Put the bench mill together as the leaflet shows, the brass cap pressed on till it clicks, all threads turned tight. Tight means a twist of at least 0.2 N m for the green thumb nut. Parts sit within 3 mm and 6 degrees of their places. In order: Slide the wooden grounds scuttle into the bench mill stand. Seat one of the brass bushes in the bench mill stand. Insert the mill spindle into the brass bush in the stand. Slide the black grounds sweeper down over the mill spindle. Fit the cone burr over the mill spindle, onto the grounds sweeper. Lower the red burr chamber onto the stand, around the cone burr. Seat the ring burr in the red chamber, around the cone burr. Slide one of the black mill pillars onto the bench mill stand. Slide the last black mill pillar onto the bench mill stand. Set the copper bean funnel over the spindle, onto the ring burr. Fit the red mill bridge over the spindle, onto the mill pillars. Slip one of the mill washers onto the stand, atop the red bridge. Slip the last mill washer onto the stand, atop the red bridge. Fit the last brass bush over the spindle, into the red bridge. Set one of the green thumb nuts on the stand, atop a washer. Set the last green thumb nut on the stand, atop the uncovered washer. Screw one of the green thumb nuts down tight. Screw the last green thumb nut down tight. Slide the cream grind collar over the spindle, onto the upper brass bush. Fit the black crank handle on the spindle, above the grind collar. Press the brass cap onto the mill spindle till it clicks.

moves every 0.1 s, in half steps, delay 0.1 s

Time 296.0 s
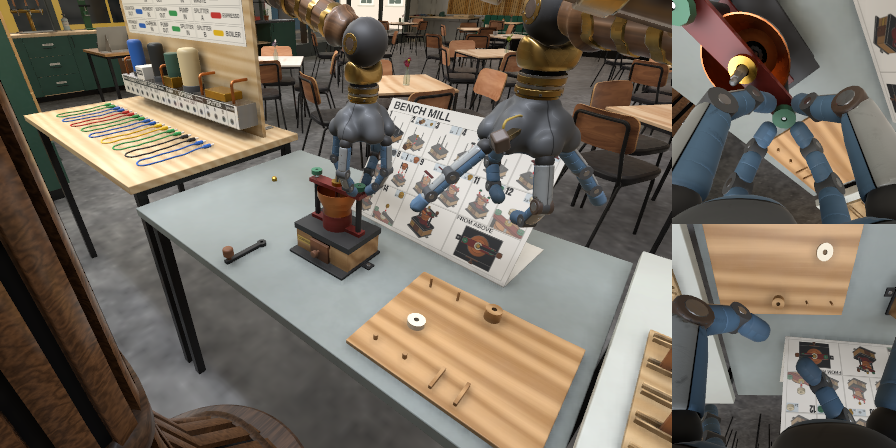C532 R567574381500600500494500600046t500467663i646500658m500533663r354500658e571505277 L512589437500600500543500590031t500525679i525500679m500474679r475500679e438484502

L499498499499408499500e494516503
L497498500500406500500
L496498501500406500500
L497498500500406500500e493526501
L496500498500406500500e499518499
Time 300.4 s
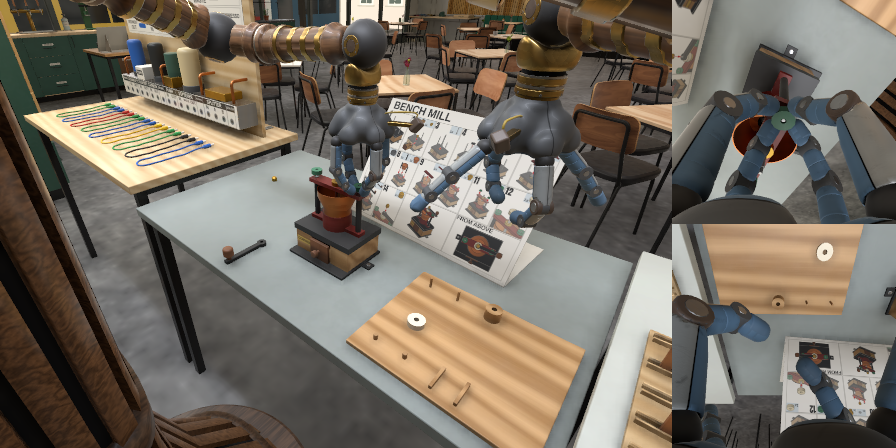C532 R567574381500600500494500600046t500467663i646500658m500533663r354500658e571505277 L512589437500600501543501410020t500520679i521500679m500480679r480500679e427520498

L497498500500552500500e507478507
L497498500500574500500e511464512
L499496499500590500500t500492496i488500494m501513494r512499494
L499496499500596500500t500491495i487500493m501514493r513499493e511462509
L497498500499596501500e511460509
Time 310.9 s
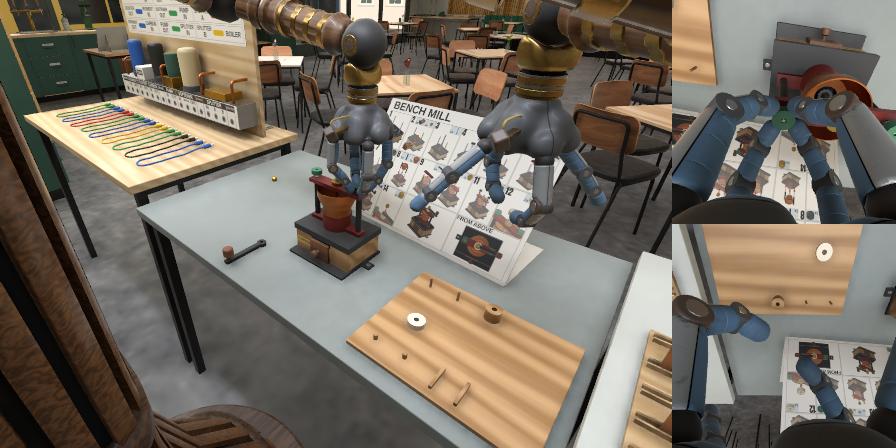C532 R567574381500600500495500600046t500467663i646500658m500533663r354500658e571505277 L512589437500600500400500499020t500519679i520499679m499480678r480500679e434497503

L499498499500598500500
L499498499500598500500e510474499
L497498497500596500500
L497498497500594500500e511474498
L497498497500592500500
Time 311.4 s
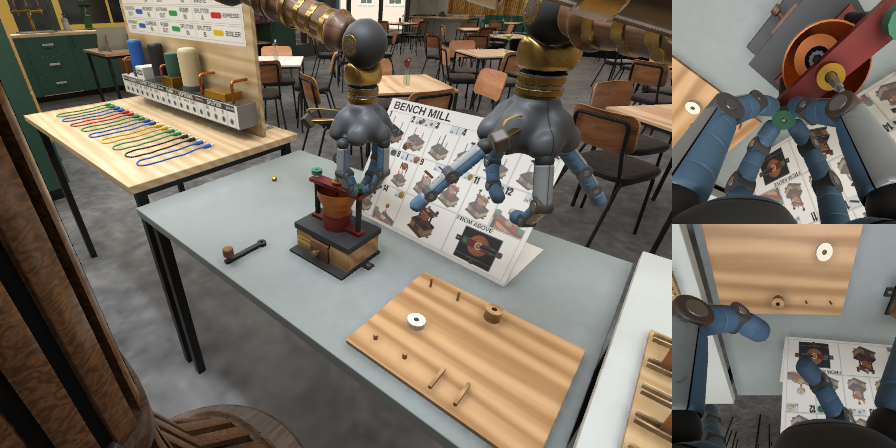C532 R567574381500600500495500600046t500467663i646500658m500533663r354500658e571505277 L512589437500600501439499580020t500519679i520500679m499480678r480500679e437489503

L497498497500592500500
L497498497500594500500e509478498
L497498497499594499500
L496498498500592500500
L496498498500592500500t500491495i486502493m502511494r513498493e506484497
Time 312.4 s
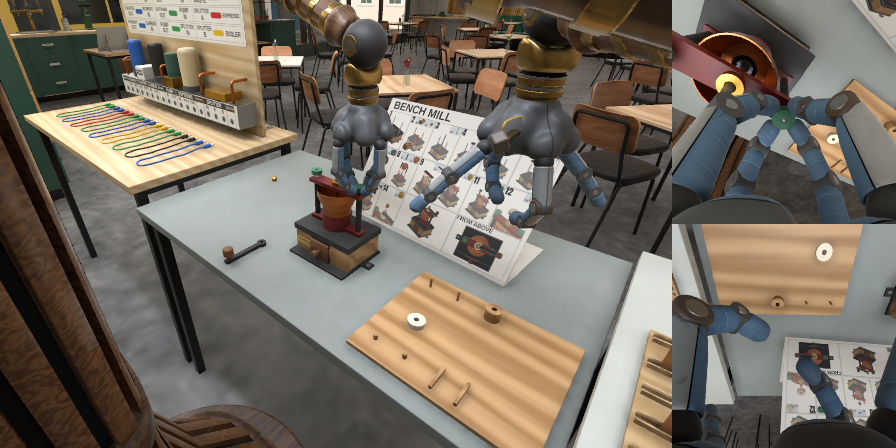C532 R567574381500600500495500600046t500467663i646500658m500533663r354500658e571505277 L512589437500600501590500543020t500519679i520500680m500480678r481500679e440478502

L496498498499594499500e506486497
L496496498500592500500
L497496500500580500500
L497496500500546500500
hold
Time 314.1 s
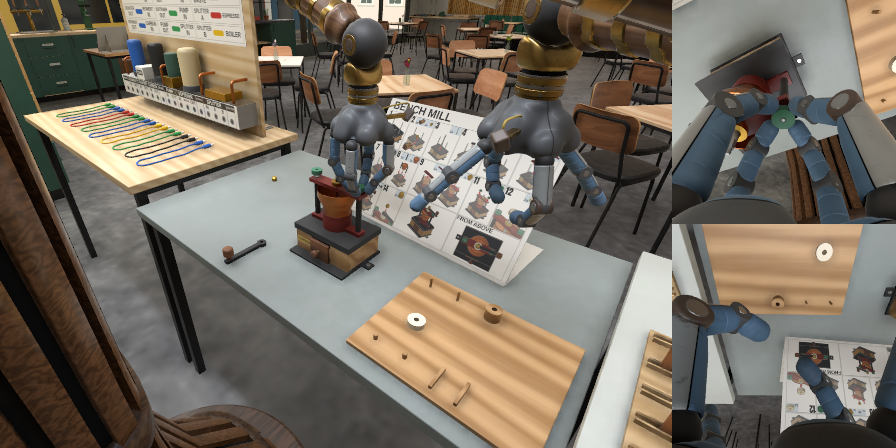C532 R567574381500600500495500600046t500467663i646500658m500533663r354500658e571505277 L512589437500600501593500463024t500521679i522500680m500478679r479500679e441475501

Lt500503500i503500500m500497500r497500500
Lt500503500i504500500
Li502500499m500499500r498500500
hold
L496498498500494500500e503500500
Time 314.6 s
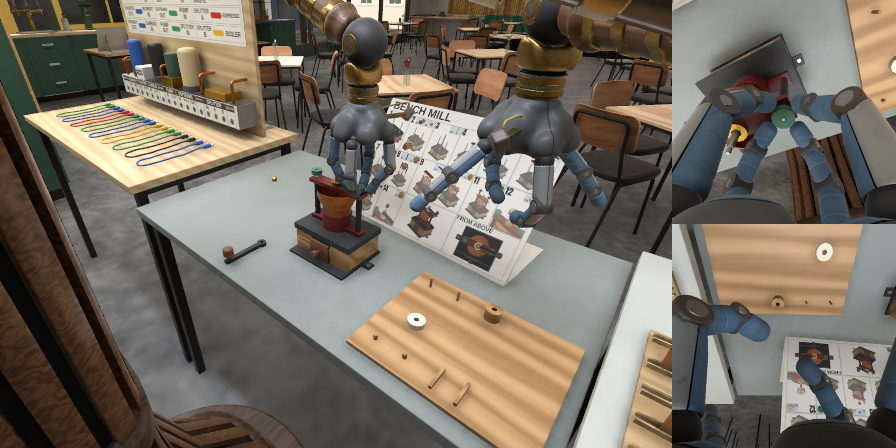C532 R567574381500600500495500600046t500467663i646500658m500533663r354500658e571505277 L512589437500600501593500463030t500525679i526500679m500475679r476500679e441475501

L496498498500474500500e503498497
L497500500499448499500
L497500500499426499500
L497496500500412500500e499512501
L496500501500408500500
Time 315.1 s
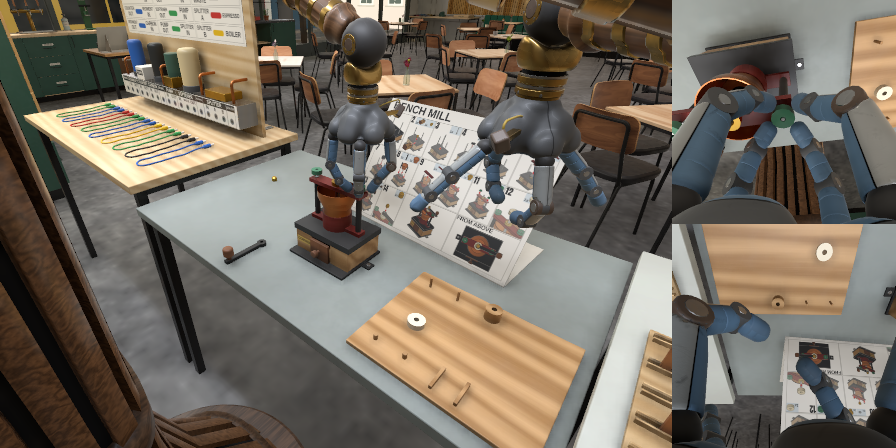C532 R567574381500600500495500600046t500467663i646500658m500533663r354500658e571505277 L512589437500600500600500507030t500525679i525500679m500475679r475500679e440477501

L497500500500406500500e500516500
L497500500500406500500
L499498499500406500500
L497498500500406500500e494520503
L494500500500408500500
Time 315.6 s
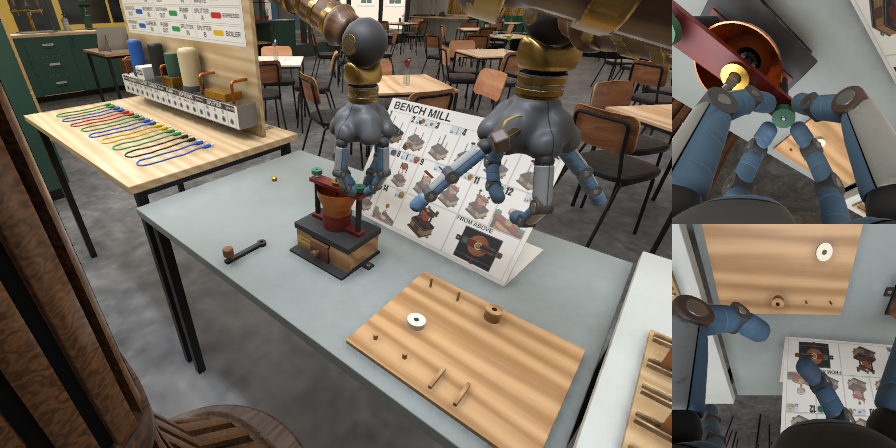C532 R567574381500600500495500600046t500467663i646500658m500533663r354500658e571505277 L512589437500600500557500582030t500525679i525500679m500475679r475500679e439482502

L496498498500408500500e497520500
L497500500500406500500
L499498501501406499500e497520500
L497500500500406500500
L496498498500406500500e499520499
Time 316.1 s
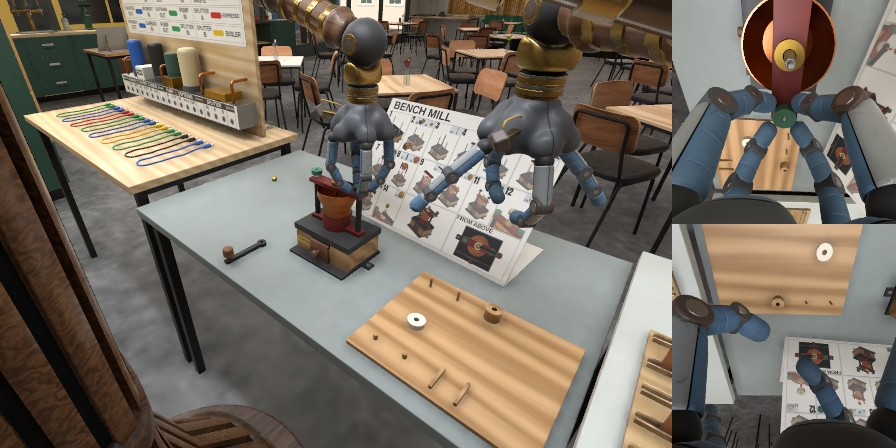C532 R567574381500600500495500600046t500467663i646500658m500533663r354500658e571505277 L512589437500600500471500596030t500525679i525500679m500475679r475500679e437488503

L497498500500406500500
L497498500500408500500
L497500500500408500500e496524498
L497500500500406500500
L497498500501406499500
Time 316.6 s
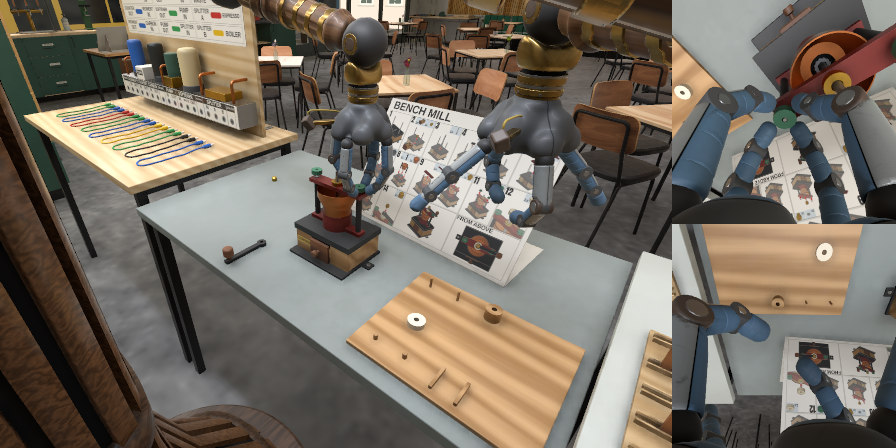C532 R567574381500600500495500600046t500467663i646500658m500533663r354500658e571505277 L512589437500600500407500537030t500525679i525500679m500475679r475500679e435494503

L496500498501406499500e493528498
L497498500499406499500
L497498500499406499500e492532497
L497500500500404500500
L496498498500404500500e495532494
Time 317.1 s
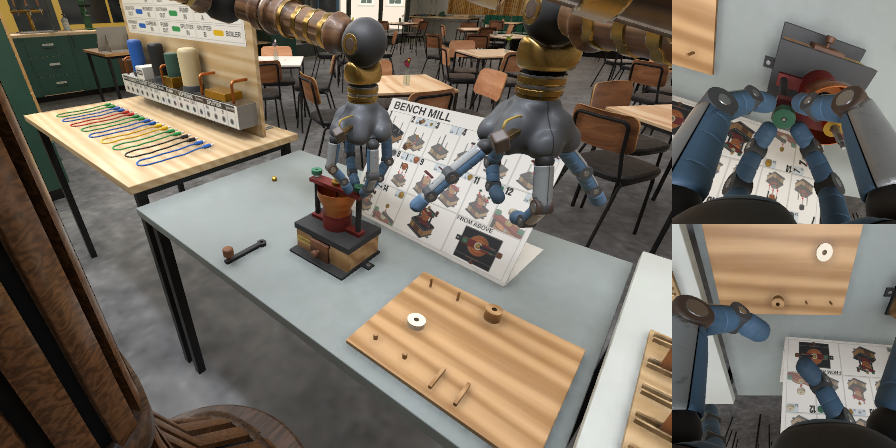C532 R567574381500600500495500600046t500467663i646500658m500533663r354500658e571505277 L512589437500600500414500450030t500525679i525500679m500475679r475500679e432503503

L497500500500404500500
L497498500501402499500e492534494
L496500498501402499500e493532493
L497498500500402500500
L497498500500402500500e491542490
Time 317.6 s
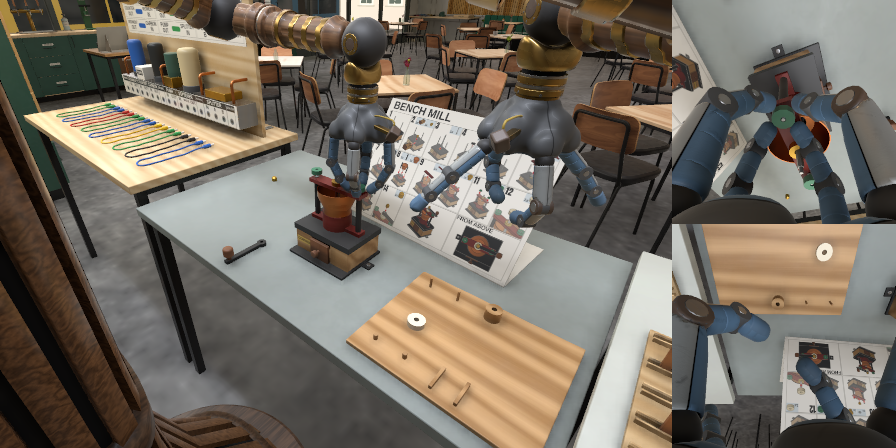C532 R567574381500600500495500600046t500467663i646500658m500533663r354500658e571505277 L512589437500600500489500401030t500525679i525500679m500475679r475500679e429513501

L497500500501404499500e493536490
L499500499501432499500
L496500498500472500500
L497498500
hold
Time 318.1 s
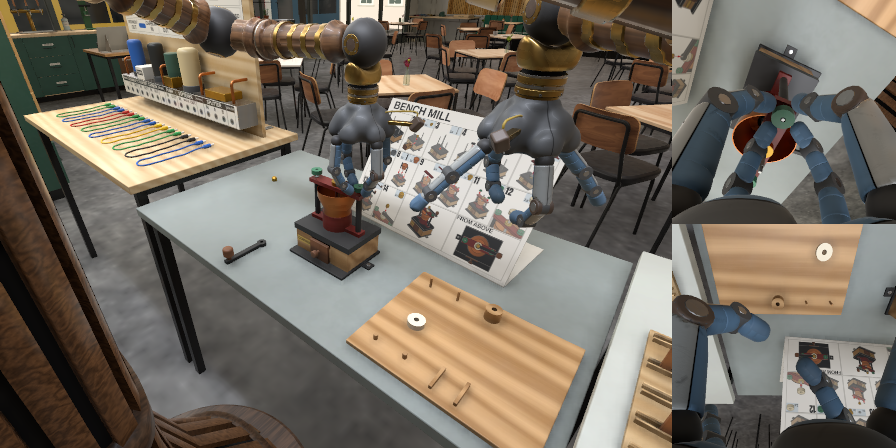C532 R567574381500600500495500600046t500467663i646500658m500533663r354500658e571505277 L512589437500600500547500412030t500525679i525500679m500475679r475500679e428518499

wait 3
L497500500
hold
hold
Lt500498500i499500500r502500500
Lt500494500i495500500m500504501r506500500
hold
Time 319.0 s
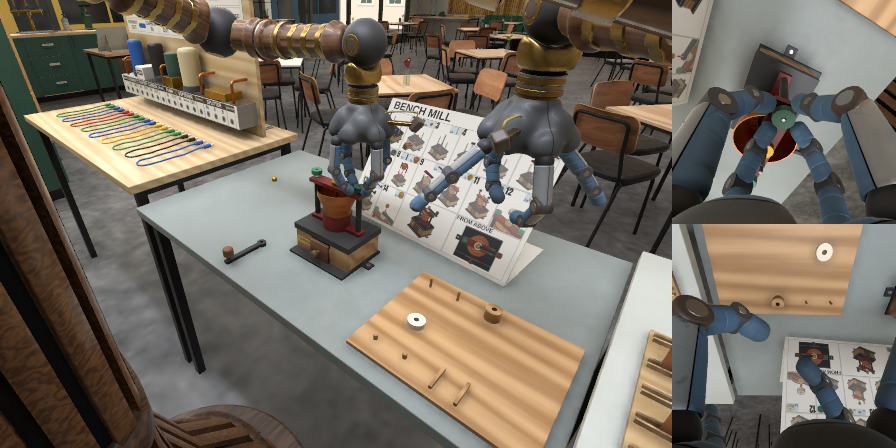C532 R567574381500600500495500600046t500467663i646500658m500533663r354500658e571505277 L512589437500600500547500411028t500523679i524500679m500475679r477500679e428518499

Lt500494500i494500500m500505500r506500500
Lt500499499i494500499m500507499r501500499
L497500500t500497498i496500498m500505498r505501497
Lt500493496i492500495m500509495r510501494
Lt500492496i490500494m500510494r512500494
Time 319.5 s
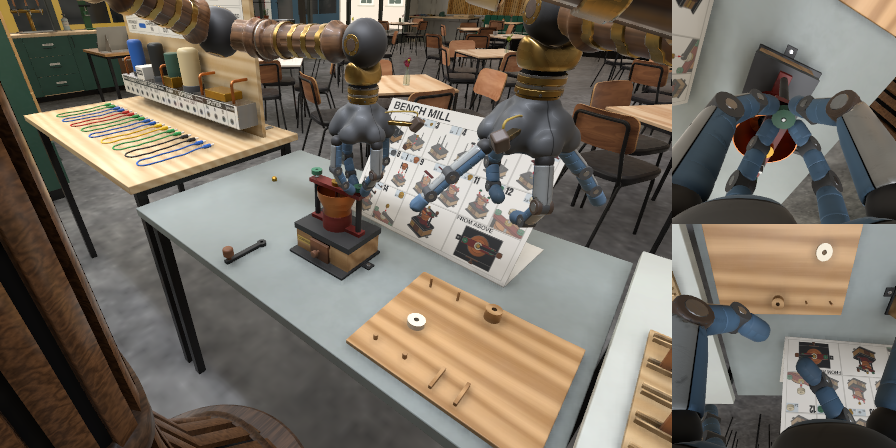C532 R567574381500600500495500600046t500467663i646500658m500533663r354500658e571505277 L512589437500600500547500411021t500520679i521500679m500479680r480500679e428518499

hold
L497498500500504500500
L497498500500510500500
L497498500500526500500
L497498500500544500500e504480507
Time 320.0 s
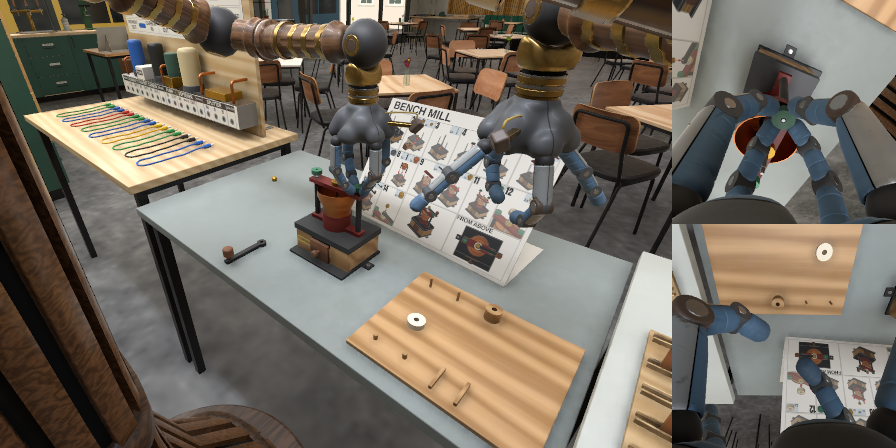C532 R567574381500600500495500600046t500467663i646500658m500533663r354500658e571505277 L512589437500600500537500407020t500519679i520500679m500479679r480500679e428518499

L497498500500564500500
L497498500500584500500t500492496i489501495m501511494r512500494e511462509
L497498500500594500500t500491495i488501493m501513493r514500493
L497498500500598500500i487501493m501514493e511460509
L497498500500598500500t500491495
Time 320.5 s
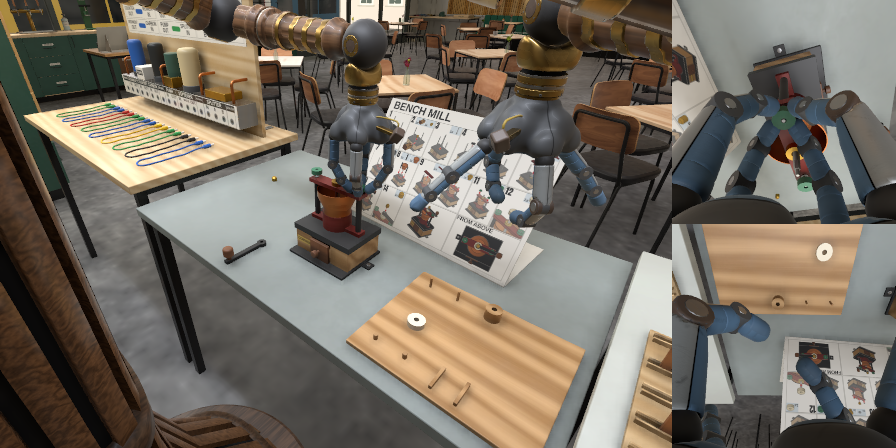C532 R567574381500600500495500600046t500467663i646500658m500533663r354500658e571505277 L512589437500600501461501408020t500519679i520500678m500480679r480500679e431508502

L497498500500596500500r515499493e511464506
L497498500499596501500m501513493
L497498500499598501500e513466502
L497496500499598499500
L499498499499596499500i488502493e511468501
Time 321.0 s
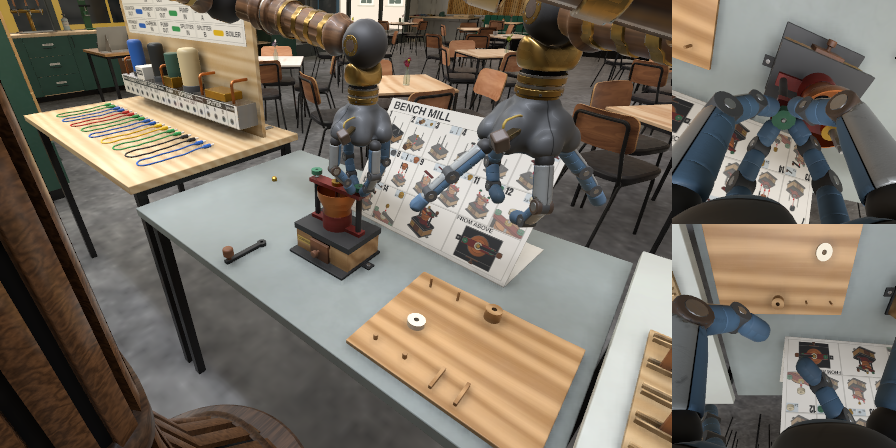C532 R567574381500600500495500600046t500467663i646500658m500533663r354500658e571505277 L512589437500600500403500477020t500519679i520500678m499480679r480500679e433499503

L499498499500596500500
L499496499500598500500
L497496500500598500500e510474499
L496498498500596500500
L497496497500596500500e513474496
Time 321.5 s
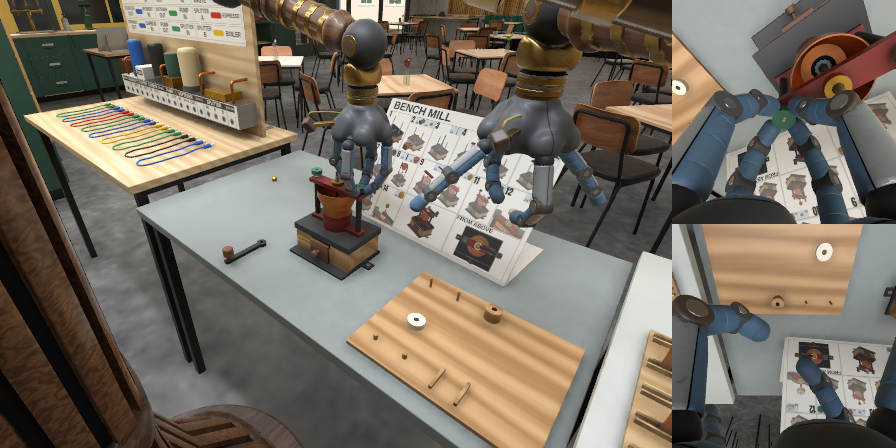C532 R567574381500600500495500600046t500467663i646500658m500533663r354500658e571505277 L512589437500600501423500564020t500520679i520500678m500480679r480500679e436491503

L497496497500596500500
L496498498500596500500e510478496
L496496498500594500500i488502494m502512494r515498492
L496496498499592501500
L496496498499592501500e512480495
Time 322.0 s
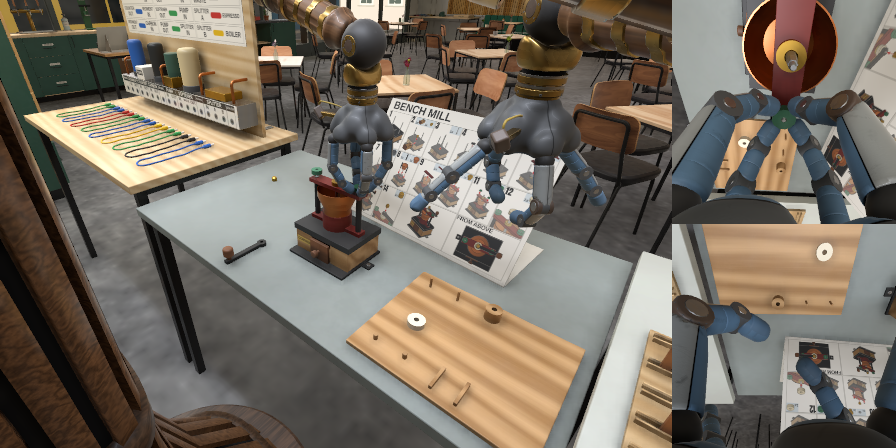C532 R567574381500600500495500600046t500467663i646500658m500533663r354500658e571505277 L512589437500600500503500600020t500520679i520501678m500480679r481500679e438485503

L496496498500594500500
L496496498500594500500e507484496
L496496498500592500500
L496498498500592500500e510482496
L496496498500592500500
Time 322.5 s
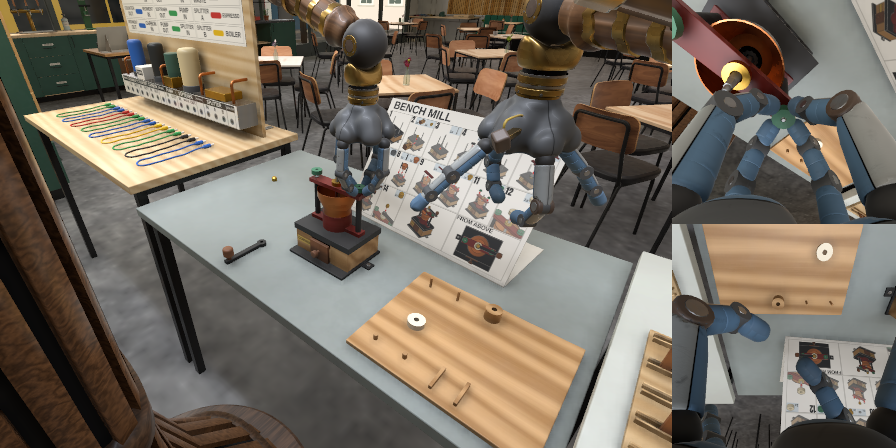C532 R567574381500600500495500600046t500467663i646500658m500533663r354500658e571505277 L512589437500600500580500561020t500520679i520501679m501480679r481500679e440479502

L496496498500594500500e509484498
L497498500500594500500
L497496500500592500500
L497496500500592500500i487501493m499512493e509486495
L497496500500572500500
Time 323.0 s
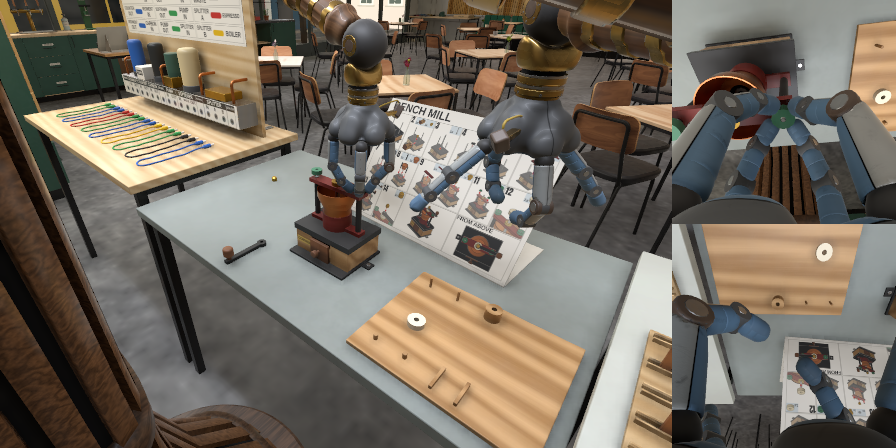C532 R567574381500600500494500600046t500467663i646500658m500533663r354500658e571504277 L512589437500600500597500476020t500520679i521501679m501480679r481500679e442475501

L497496500500534500500
hold
Lt500492497i489501495m500511495r512500494
Lt500493497i491501496m500509496r510500495
hold
Li490501495
hold
L497494500
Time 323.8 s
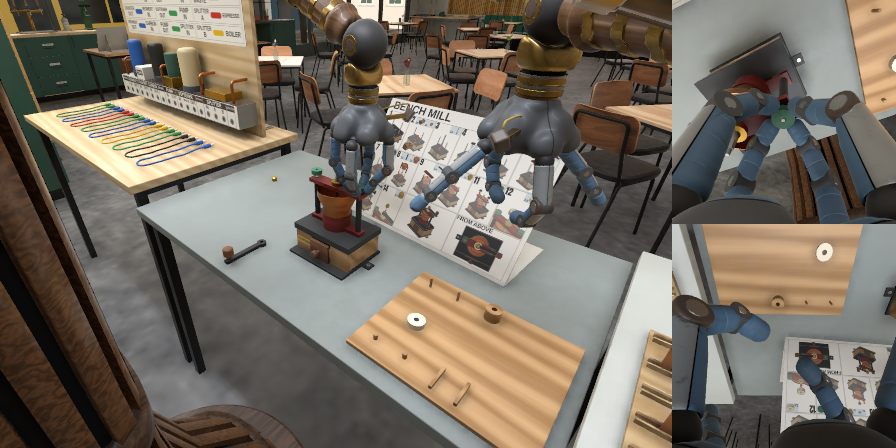C532 R567574381500600500495500600046t500467663i646500658m500533663r354500658e571504277 L512589437500600500593500462021t500520679i521501679m501479679r480500679e442474501

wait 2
Lt500494497i492501496m499508496r508500496
Lt500498499i497500499m500503499r503500499
Lt500501500i501500500m500499500r499500500
Lt500501500m500499500r499500500
Lt500502500i502500500m500498500r498500500
Lt500502499i503500499m500498499r498500499
Lt500504500i504500500m500496500r496500500
L496500501i503500500m500497500r496500500
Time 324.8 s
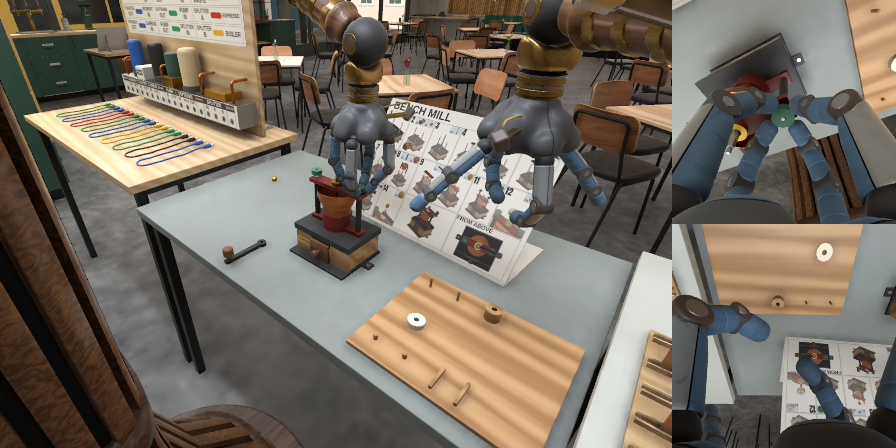C532 R567574381500600500495500600046t500467663i646500658m500533663r354500658e571504277 L512589437500600500593500462026t500522679i524501679m501477679r478500679e442474501

Li501500500m500499500r497500500
Lt500501500
L496498498500496500500m499500500
L497498500500478500500
L497498500500454497500
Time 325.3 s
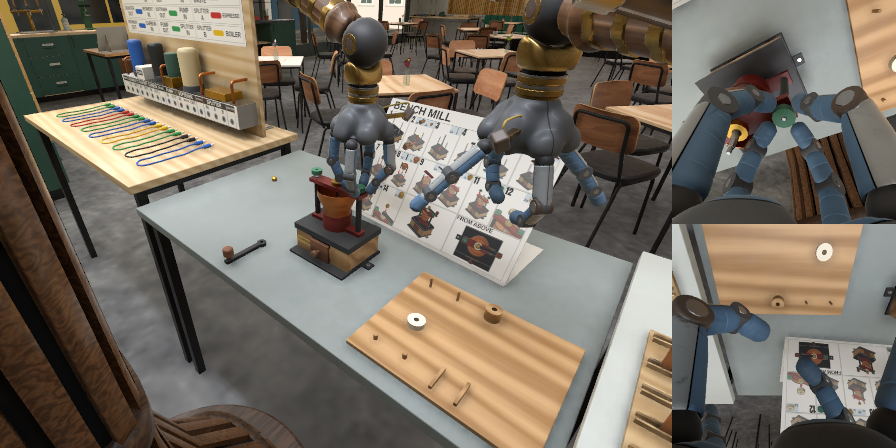C532 R567574381500600500495500600046t500467663i646500658m500533663r354500658e571504277 L512589437500600500594500465031t500525679i525501679m500474679r474500679e442475501

L497500500500428497500e499510501
L497500500500412500500
L499498499500406500500
L499498499500404500500e494522503
Re501500501 L496498498500404500500
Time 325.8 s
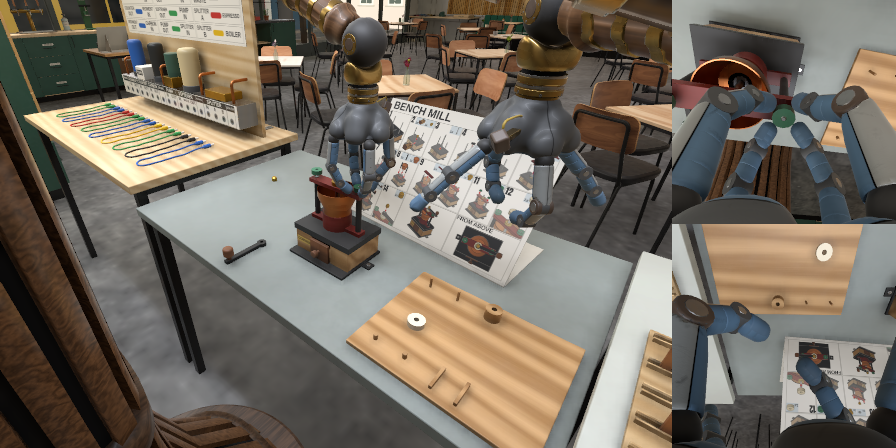C532 R567574381500600500495500600046t500467663i646500658m500533663r354500658e571504277 L512589437500600500592500539031t500525679i525501679m500474679r474500679e440479502

L496500498500404500500e494520503
L496500501500406500500e494520503
L499496501501406499500e496516501
L496502498500404500500e496524501
L497498500500404500500
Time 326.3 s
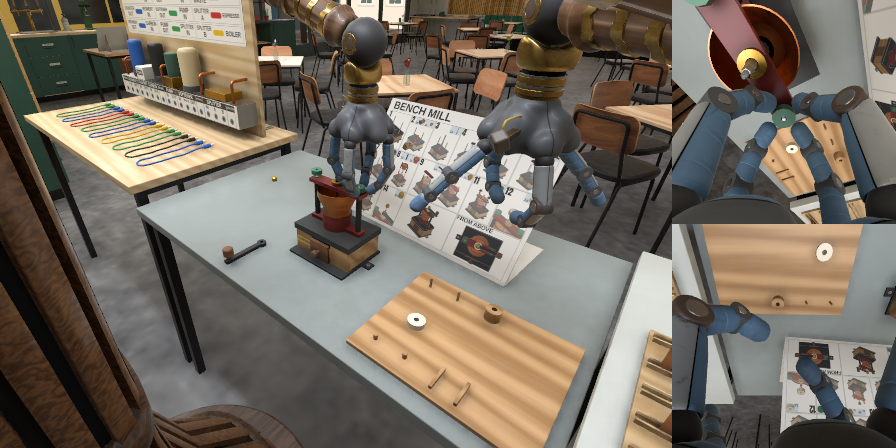C532 R567574381500600500495500600046t500467663i646500658m500533663r354500658e571504277 L512589437500600500525500597031t500525679i525501679m500474679r474500679e438484503

L497498500500404500500e497520500
L497498500500404500500
L496500498500406500500
L497500500500406500500e494524500
L497500500500404500500
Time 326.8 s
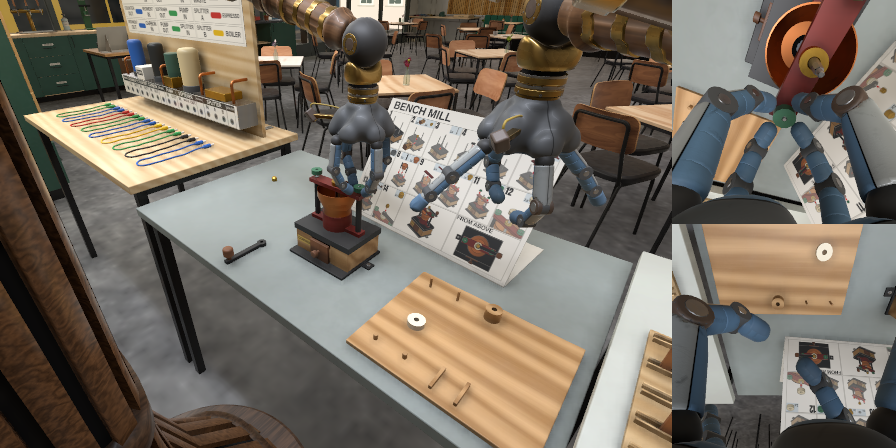C532 R567574381500600500495500600046t500467663i646500658m500533663r354500658e571504277 L512589437500600500438500579031t500525679i525501679m500474679r474500679e436490503

L497498500501404499500
L497498500501404499500e493530498
L497498500500404500500
L497500500499404499500e492532497
L497500500499406499500
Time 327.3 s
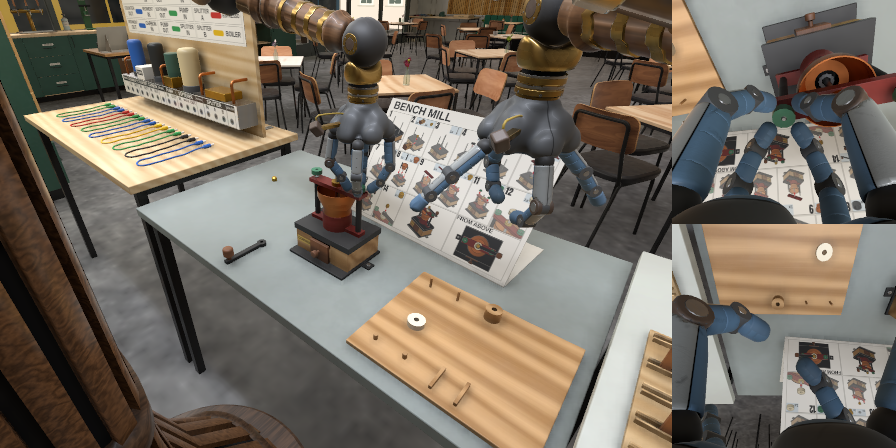C532 R567574381500600500495500600046t500467663i646500658m500533663r354500658e571504277 L512589437500600500400500498031t500525679i525501679m500474679r474500679e433499503

L496498498500406500500e493532495
L496498498500404500500
L499500499501404499500e495532494
L497500500501404499500
L497498500500404500500e491536492
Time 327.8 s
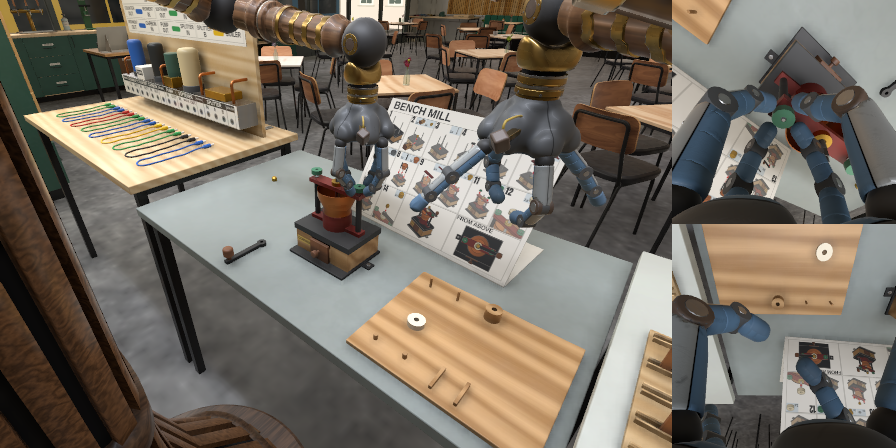C532 R567574381500600500495500600046t500467663i646500658m500533663r354500658e571504277 L512589437500600500440500420031t500525679i525501679m500474679r474500679e430508502

L497498500500404500500
L497498500500404500500e493534490
L496500498501402499500
L497500500501416499500
L496502498500444500500e496526490
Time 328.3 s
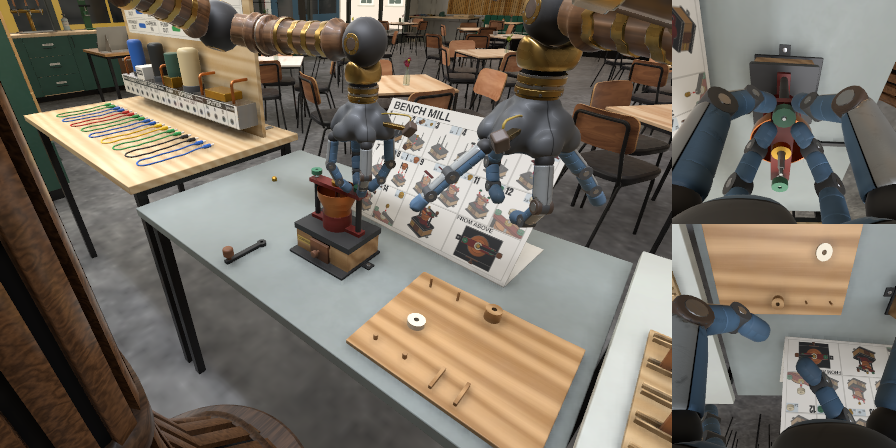C532 R567574381500600500495500600046t500467663i646500658m500533663r354500658e571504277 L512589437500600500528500404031t500525679i525501679m500474679r474500679e427519498

L497500500500470500500
L497500500
hold
hold
hold
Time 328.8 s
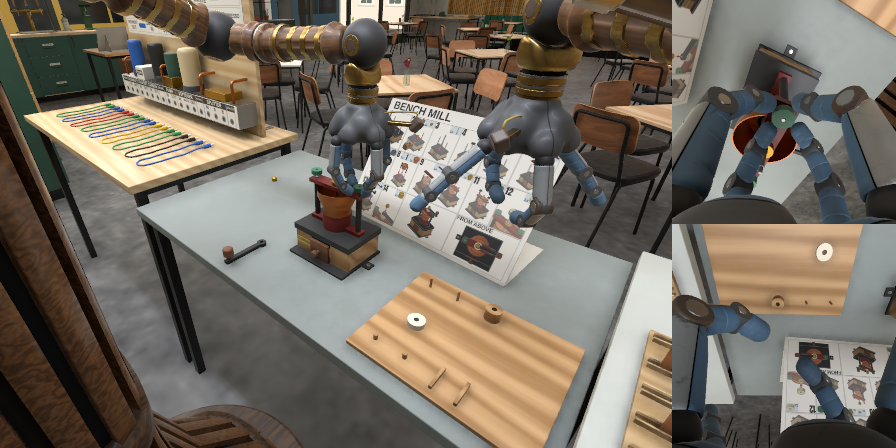C532 R567574381500600500495500600046t500467663i646500658m500533663r354500658e571504277 L512589437500600500546500411031t500525679i525501679m500474679r474500679e427520498

hold
hold
L497500500
hold
L497500500
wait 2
Lt500494500i495499500m500506500r506500500
hold
Lt500494500i495500500m500506500r506500500
Lt500499499i494500499m500502499r506500499
Lt500495497i494500497m500507496r506500496
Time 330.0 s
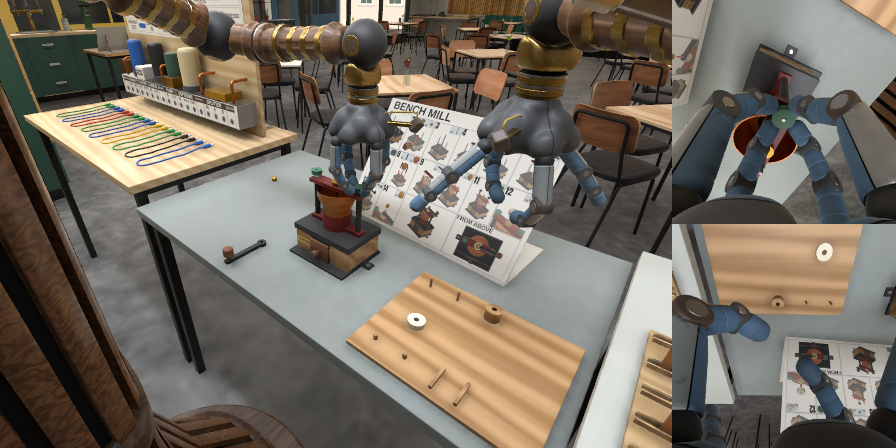C532 R567574381500600500495500600046t500467663i646500658m500533663r354500658e571504277 L512589437500600500546500411023t500521680i522500680m500478680r479500680e427520498

Lt500488494i485500492m500516491r515500491
Lt500483491i477500486m500525486r523501486
Lt500482490i476500485m500526485r525501485
L497498500500502500500t500483490
L497498500500508500500r524500486
